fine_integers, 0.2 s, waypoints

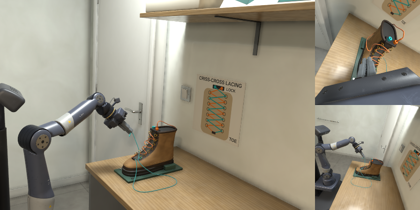R 498 66 198, 71 -21 -67, 35 -72 60, 3. Base. Camera -205 -1167 642, 56 80 -21, 83 -56 6
49834,6557,19803,23733,8032,9138,327,0,0,0

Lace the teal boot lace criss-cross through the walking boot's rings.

50048,5715,20272,23326,10221,9019,49,8,-3,-4
